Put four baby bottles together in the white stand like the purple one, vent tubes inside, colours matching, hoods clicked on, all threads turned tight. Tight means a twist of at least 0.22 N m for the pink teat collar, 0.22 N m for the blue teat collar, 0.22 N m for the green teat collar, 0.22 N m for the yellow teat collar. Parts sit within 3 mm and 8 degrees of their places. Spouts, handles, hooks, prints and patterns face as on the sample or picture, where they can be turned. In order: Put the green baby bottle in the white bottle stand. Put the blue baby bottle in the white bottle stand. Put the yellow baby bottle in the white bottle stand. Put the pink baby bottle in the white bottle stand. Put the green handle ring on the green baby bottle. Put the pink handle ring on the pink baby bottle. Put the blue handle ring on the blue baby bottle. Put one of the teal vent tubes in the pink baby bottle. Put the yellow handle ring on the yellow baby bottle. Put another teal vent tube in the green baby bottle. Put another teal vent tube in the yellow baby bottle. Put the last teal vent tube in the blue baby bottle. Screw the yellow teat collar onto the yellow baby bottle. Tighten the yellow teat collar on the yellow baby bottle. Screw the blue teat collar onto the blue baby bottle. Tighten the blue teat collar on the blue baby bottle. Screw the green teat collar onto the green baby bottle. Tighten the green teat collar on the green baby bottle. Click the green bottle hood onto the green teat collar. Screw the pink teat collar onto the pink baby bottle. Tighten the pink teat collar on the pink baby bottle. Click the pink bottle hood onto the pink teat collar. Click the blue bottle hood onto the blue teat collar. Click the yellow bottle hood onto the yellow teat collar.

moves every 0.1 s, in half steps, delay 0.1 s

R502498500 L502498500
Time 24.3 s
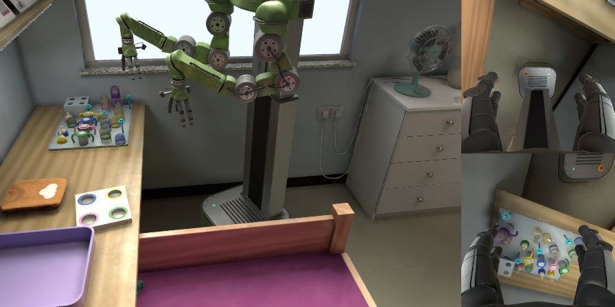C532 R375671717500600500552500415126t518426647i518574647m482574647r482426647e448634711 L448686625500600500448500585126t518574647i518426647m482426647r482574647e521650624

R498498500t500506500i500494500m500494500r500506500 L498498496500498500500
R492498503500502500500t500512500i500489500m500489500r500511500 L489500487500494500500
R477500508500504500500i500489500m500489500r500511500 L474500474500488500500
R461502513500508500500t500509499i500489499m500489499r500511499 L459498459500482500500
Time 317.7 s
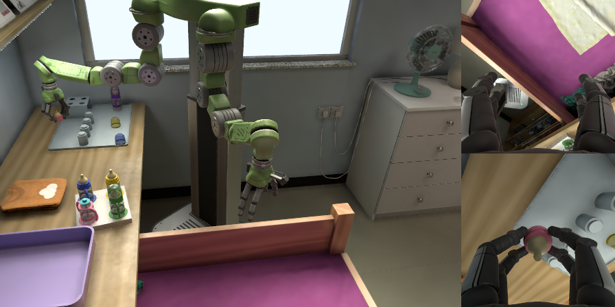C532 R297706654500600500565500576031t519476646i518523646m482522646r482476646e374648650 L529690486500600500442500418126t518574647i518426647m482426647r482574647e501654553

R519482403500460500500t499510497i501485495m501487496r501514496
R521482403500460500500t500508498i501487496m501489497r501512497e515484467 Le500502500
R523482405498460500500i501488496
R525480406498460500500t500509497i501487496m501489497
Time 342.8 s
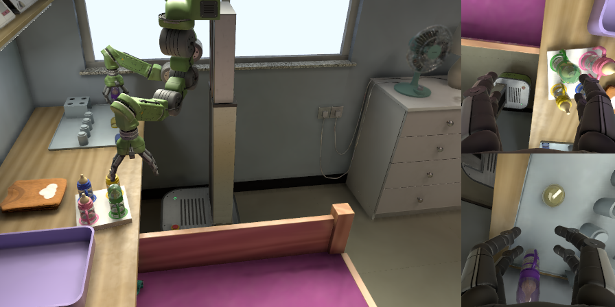C532 R352710711499600500414499450054t518465647i518535647m482535647r482465647e426671717 L421690522500600500404500474126t518574647i518426647m482426647r482574647e442654591

R494498504501472510500
R492498503503466512500
R490498503505464514500
R492498503505464512500
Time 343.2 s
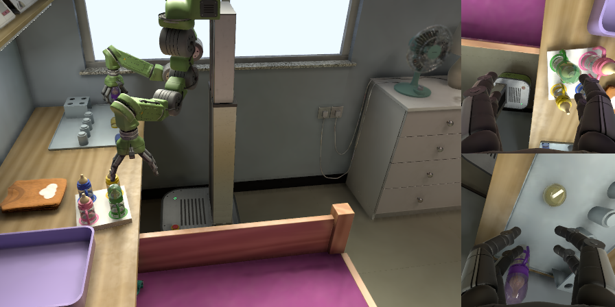C532 R351709711492600500424494435054t518465647i518535647m482535647r482465647e429672717 L421690522500600500404500474126t518574647i518426647m482426647r482574647e442654591

R492498503505464512500
R490498503507464515500
R492500501509464515500
R492498501509464513500
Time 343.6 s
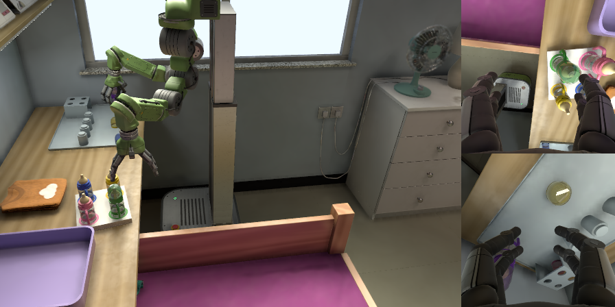C532 R348709711481598501448491415054t518465647i518535647m482535647r482465647e432673717 L421690522500600500404500474126t518574647i518426647m482426647r482574647e442654591

R492498503509464513500
R490498503511464513500
R490498503511464513500
R492498503513466513500
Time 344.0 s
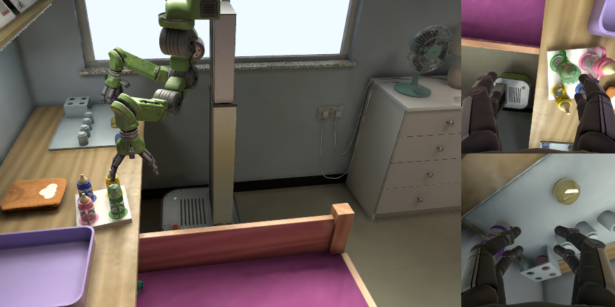C532 R345709711471596502474494404054t518465647i518535647m482535647r482465647e435674718 L421690522500600500404500474126t518574647i518426647m482426647r482574647e442654591

R492498503513466513500
R490498501513466513500
R490498503515466513500
R492498503517466513500
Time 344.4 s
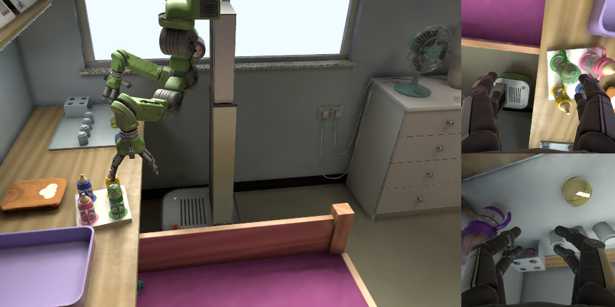C532 R342709711462592502500502400054t518465647i518535647m482535647r482465647e439675718 L421690522500600500404500474126t518574647i518426647m482426647r482574647e442654591

R492500503517466513500
R490498501517466513500
R490498503517468513500
R490498503519468511500
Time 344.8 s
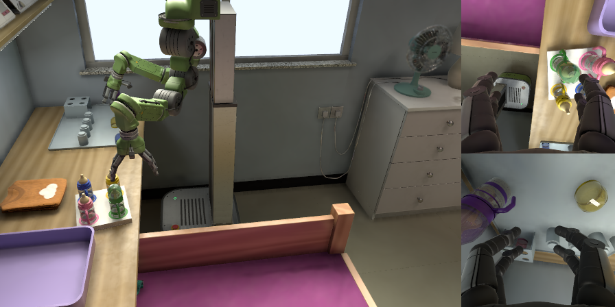C532 R340708712453588503524516404054t518465647i518535647m482535647r482465647e442676718 L421690522500600500404500474126t518574647i518426647m482426647r482574647e442654591

R492500503519470511500
R492500503521470514500
R490498503521470514500
R490498501521470512500
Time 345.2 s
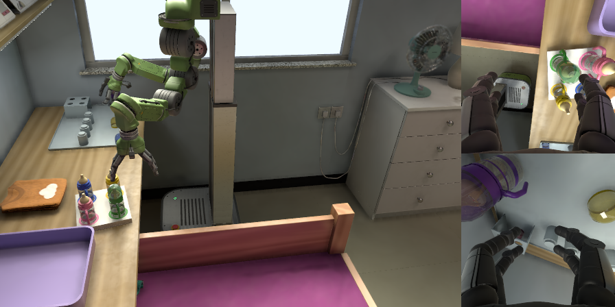C532 R337708712444583504543532416054t518465647i518535647m482535647r482465647e446676719 L421690522500600500404500474126t518574647i518426647m482426647r482574647e442654591

R492500503523470512500
R492500503525470512500
R490498503525472514500
R490498501525472512500
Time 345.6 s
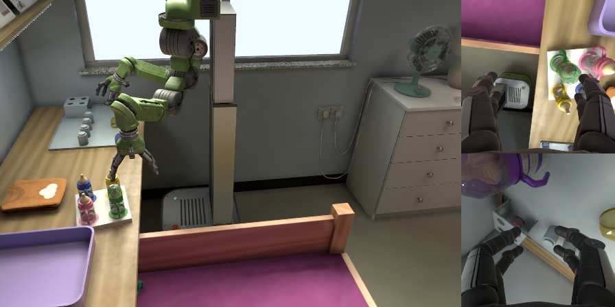C532 R334708712437577504556550434054t518465647i518535647m482535647r482465647e449677719 L421690522500600500404500474126t518574647i518426647m482426647r482574647e442654591

R490498501525474512500
R490498503525474512500
R490500503525474512500
R490500503527474512500
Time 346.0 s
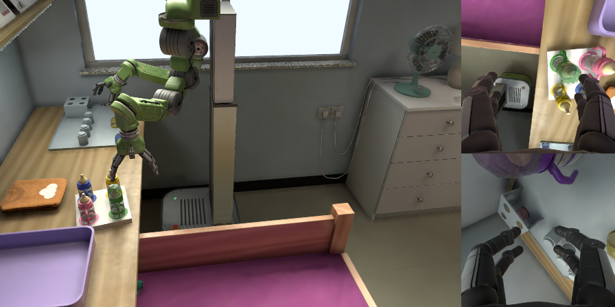C532 R332707712429570504562565457054t518465647i518535647m482535647r482465647e451677720 L421690522500600500404500474126t518574647i518426647m482426647r482574647e442654591

R490500503529476512500
R490498503529476512500
R492500503529476512500
R490498503529478512500
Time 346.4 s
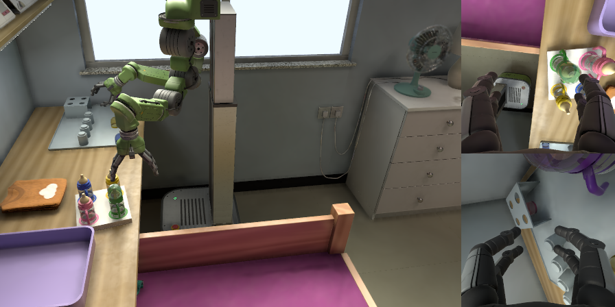C532 R329707712422563505562577484054t518465647i518535647m482535647r482465647e453677720 L421690522500600500404500474126t518574647i518426647m482426647r482574647e442654591

R490498501529480512500
R490500501531480512500
R490500503533480513500
R490500503533480513500
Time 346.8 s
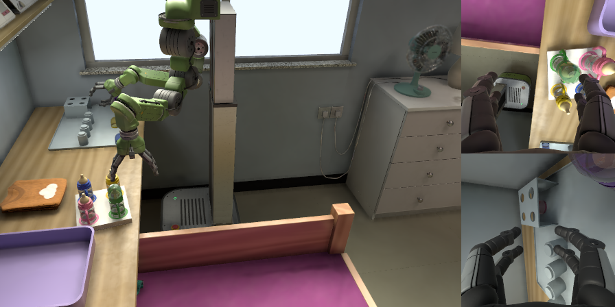C532 R326707713416555505555583511054t518465647i518535647m482535647r482465647e455678720 L421690522500600500404500474126t518574647i518426647m482426647r482574647e442654591

R490500503531482510500
R490500503531482510500
R490500503533482513500
R490500503535484513500
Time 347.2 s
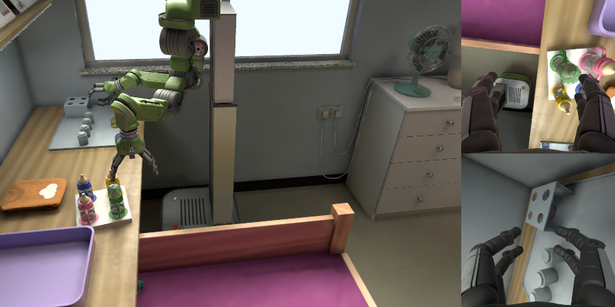C532 R324707713412546505545581539054t518465647i518535647m482535647r482465647e455678720 L421690522500600500404500474126t518574647i518426647m482426647r482574647e442654591

R490500503535486511500
R490502501533486511500
R490502501533486513500
R490504503535488513500
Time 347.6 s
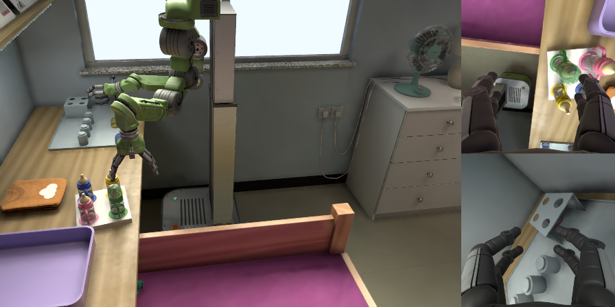C532 R321707713407537505532571563054t518465647i518535647m482535647r482465647e455679720 L421690522500600500404500474126t518574647i518426647m482426647r482574647e442654591

R490502503537488511500
R490506503535488511500
R490506503535490511500
R490508503535492511500
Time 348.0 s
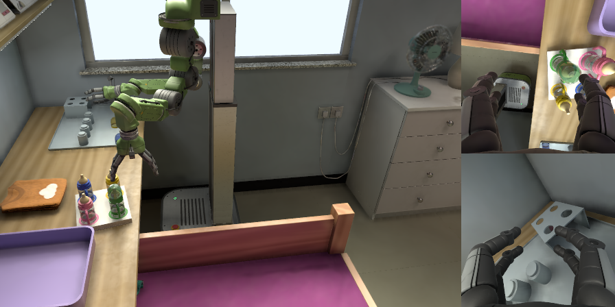C532 R318707713404527505520554582054t518465647i518535647m482535647r482465647e454680720 L421690522500600500404500474126t518574647i518426647m482426647r482574647e442654591

R488510503537492511500
R490514503533494511500
R492514503529494510500
R496510502518496505500
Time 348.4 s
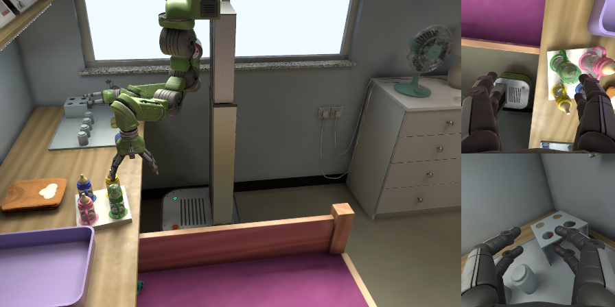C532 R316710714402518506511531594054t518465647i518535647m482535647r482465647e452683720 L421690522500600500404500474126t518574647i518426647m482426647r482574647e442654591

hold
hold
hold
hold
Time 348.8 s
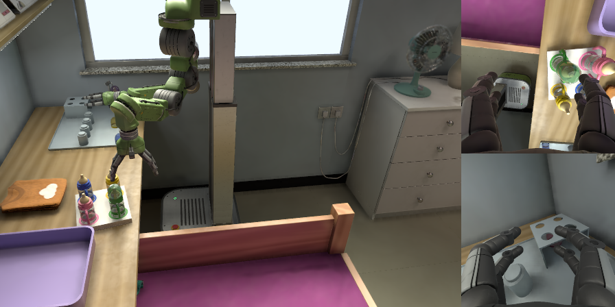C532 R315711714401515505509524597054t518465647i518535647m482535647r482465647e451684720 L421690522500600500404500474126t518574647i518426647m482426647r482574647e442654591

hold
hold
R500500500
hold
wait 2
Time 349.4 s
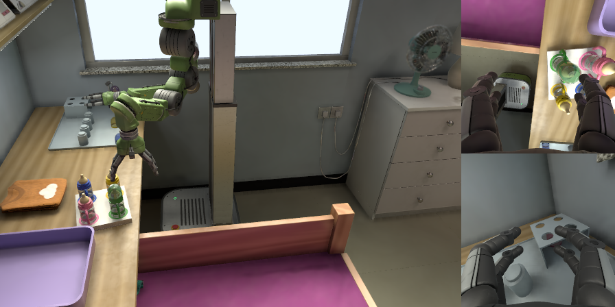C532 R315711713401515505509524597054t518465647i518535647m482535647r482465647e451684720 L421690522500600500404500474126t518574647i518426647m482426647r482574647e442654591

R500508504508500503500
R496518504516498505500
R496516502514498505500
R498512500508498503500
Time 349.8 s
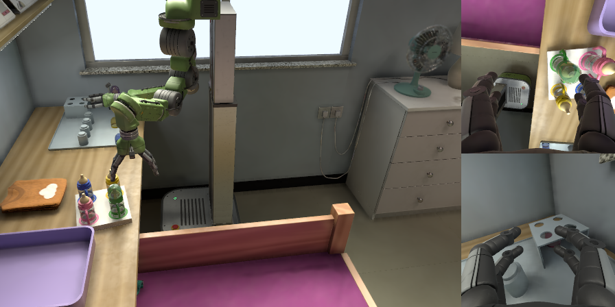C532 R314713714401513506508519598054t518465647i518535647m482535647r482465647e450685719 L421690522500600500404500474126t518574647i518426647m482426647r482574647e442654591

hold
hold
hold
R502508504
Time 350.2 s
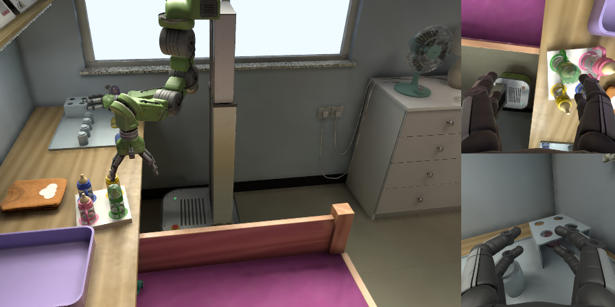C532 R314714713401512505507515599054t518465647i518535647m482535647r482465647e449685719 L421690522500600500404500474126t518574647i518426647m482426647r482574647e442654591

R502516506
R498512506500500502500
R490504503502500506500
R478502504501502508500
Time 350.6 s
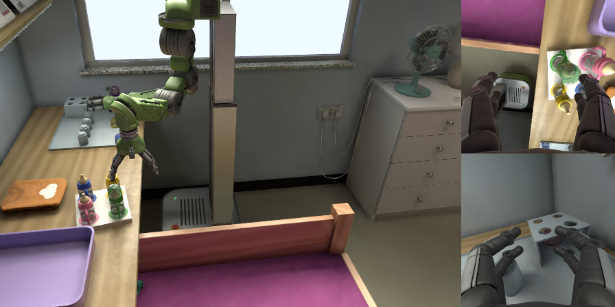C532 R313717714401511505507515599054t518465647i518535647m482535647r482465647e449685719 L421690522500600500404500474126t518574647i518426647m482426647r482574647e442654591

R465500505499500508500
R455498507500500506500
R447500506
R443500506
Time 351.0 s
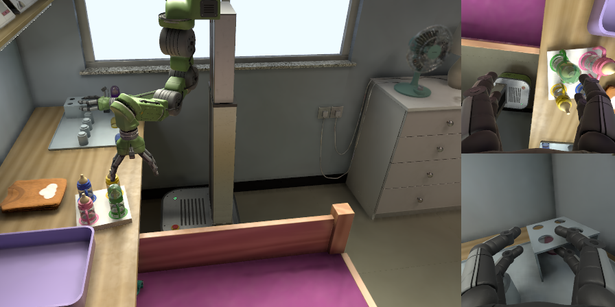C532 R305717715400506506507515599054t518465647i518535647m482535647r482465647e441686718 L421690522500600500404500474126t518574647i518426647m482426647r482574647e442654591

R445500508
R451498508
R459498507
R474500504
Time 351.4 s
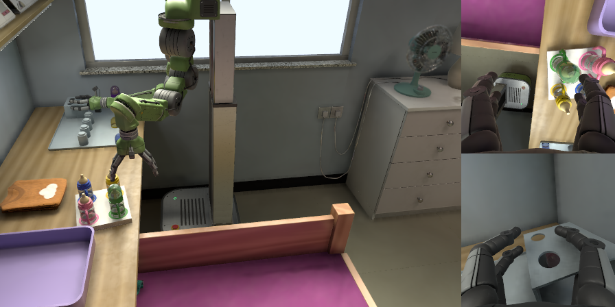C532 R295717715400506506507515599054t518465647i518535647m482535647r482465647e429686717 L420690522500600500404500474126t518574647i518426647m482426647r482574647e442654591

R484500503
R494504504
R500508502
hold
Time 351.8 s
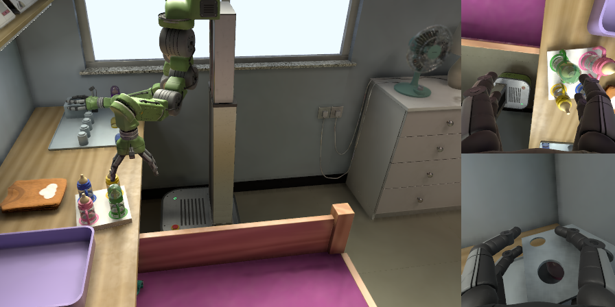C532 R290717716400506506507515599054t518465647i518535647m482535647r482465647e424685717 L421690522500600500404500474126t518574647i518426647m482426647r482574647e442654591

hold
R508504501
R514504501
R526502500
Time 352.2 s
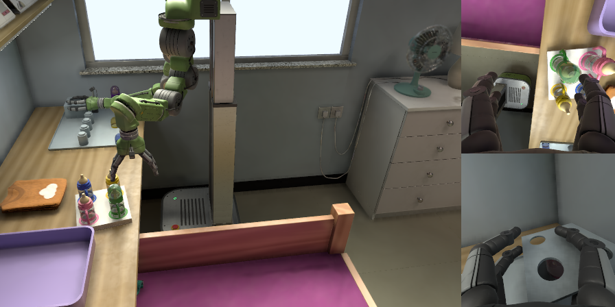C532 R290718716400506506507515599054t518465647i518535647m482534647r482465647e424685717 L421690522500600500404500474126t518574647i518426647m482426647r482574647e442654591

R534502499
R540502497
R540502497
R540502499
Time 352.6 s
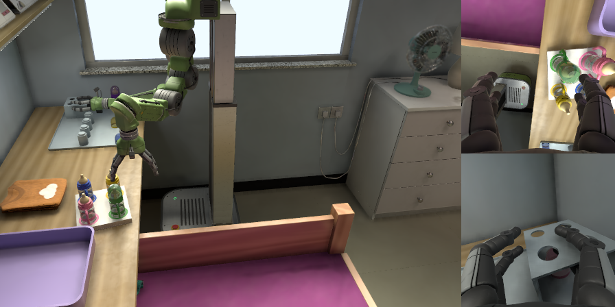C532 R297718715400506506507515599054t518465647i518535647m482534647r482465647e430686717 L421690522500600500404500474126t518574647i518426647m482426647r482574647e442654591

R540502499
R542502497
R542502497
R540502499498500498500m500501500
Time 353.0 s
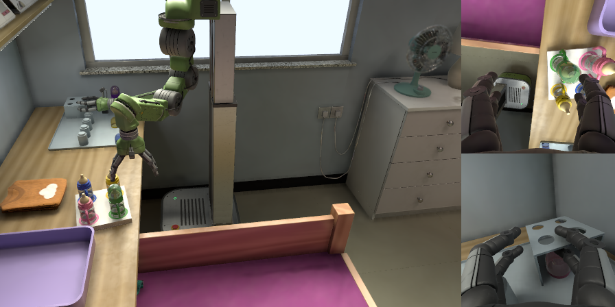C532 R305718715400506506507515599054t518465647i518535647m482534647r482465647e438686718 L421690522500600500404500474126t518574647i518426647m482426647r482574647e442654591

R540502499498500496500
R540502499499500492500
R538500499499500488500
R538500497499500486500
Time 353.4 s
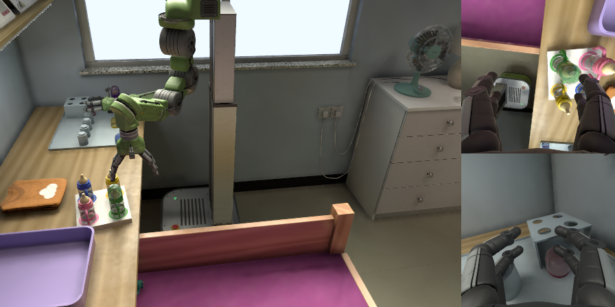C532 R313718714401510506507515599054t518465647i518535647m482534647r482465647e446686719 L421690522500600500404500474126t518574647i518426647m482426647r482574647e442654591

R536500497499500488500m500502500
R528500498499500490500
R518500499499500492500
R510496501e510502503
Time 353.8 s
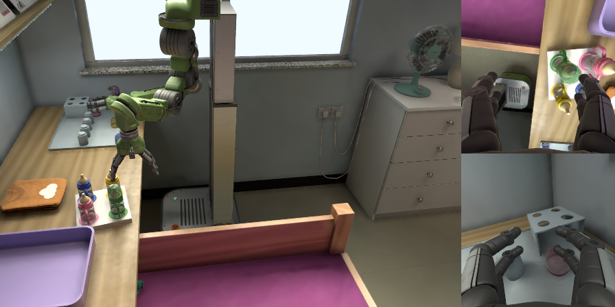C532 R319718714402518506508514599054t518465647i518535647m482534647r482465647e453684720 L421690522500600500404500474126t518574647i518426647m482426647r482574647e442654591

R504488500e508504501
R502472502e506500500
R502458502m500499500e508494501
R502470502m500499500e506496500
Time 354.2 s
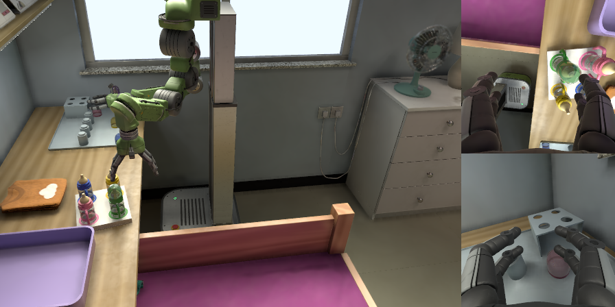C532 R320714713402520506509514599054t518465647i518535647m482536647r482465647e455684720 L421690522500600500404500474126t518574647i518426647m482426647r482574647e442654591

Re500500500
hold
hold
R500498504500500498500t500497500i500503500m500503500r500497500
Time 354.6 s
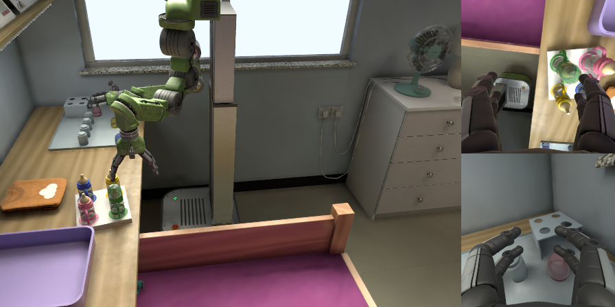C532 R320711713402520506509515599054t518465647i518535647m482535647r482465647e456684720 L421690522500600500404500474126t518574647i518426647m482426647r482574647e442654591

R502498504500500494500t500492500i500508500m500508500r500492500
R502498506501500486500
R501496508502500478500
R499498508502498470500e488494495
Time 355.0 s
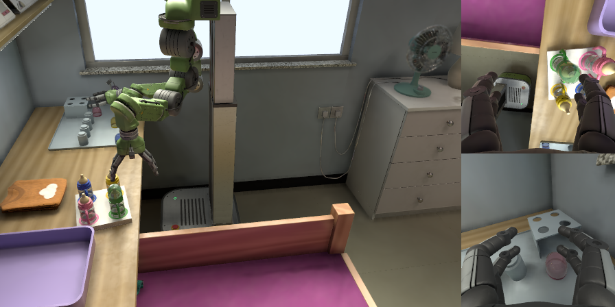C532 R320711714404526506510513599067t518458647i518541647m482541647r482459647e456683720 L421690522500600500404500474126t518574647i518426647m482426647r482574647e442654591

R500498506503498464500e478498494
R498496506503496460500
R497496508503496460500
R497496510503496460500
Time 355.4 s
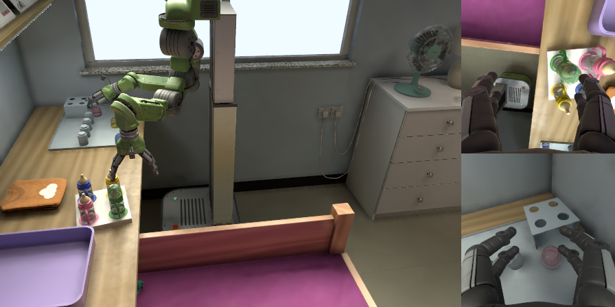C532 R320711715414550505511508599069t518458646i518542647m482542647r482458647e451682719 L421690522500600500404500474126t518574647i518426647m482426647r482574647e442654591

R499498510503496460500
R499496510503496460500
R499498510503496458500
R497498510501494458500
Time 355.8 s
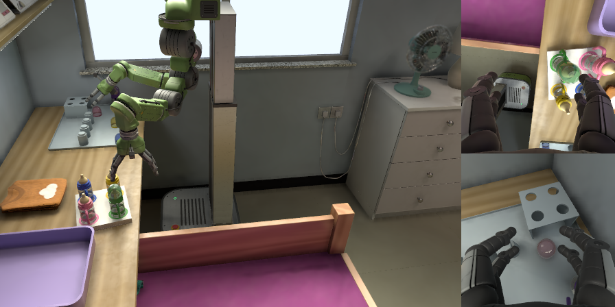C532 R319711717431572504509503600069t518458646i518542647m482543647r482458647e440681718 L421690522500600500404500474126t518574647i518426647m482426647r482574647e442654591

R497498510501494460500
R497498510501496460500
R497498510499496458500
R497500510499494460500
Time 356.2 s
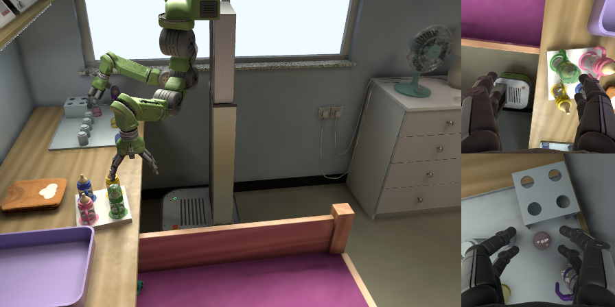C532 R319712719455589503505499600069t518457646i518542647m482543647r482458647e424677718 L420690522500600500404500474126t518574647i518426647m482426647r482574647e442654591

R497502510499494460500
R499506508499494460500
R499508508499494462500
R499518508498496468500
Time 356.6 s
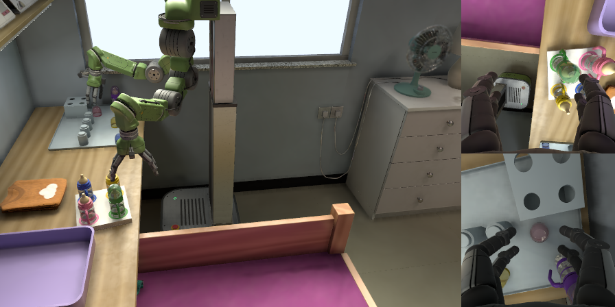C532 R319713720483599501500499600069t518457646i518542647m482543647r482458647e407670718 L421690522500600500404500474126t518574647i518426647m482426647r482574647e442654591

R498526506498496476500
R500528504499496484500
R502522504499498492500
R504514502
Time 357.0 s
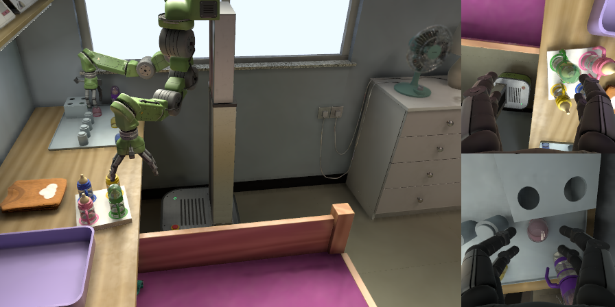C532 R319719721499600500497500600069t518457646i518542647m482543647r482458647e396665719 L420690522500600500404500474126t518574647i518426647m482426647r482574647e442654591

hold
hold
hold
R500520502t500503500i500497500m500497500r500503500
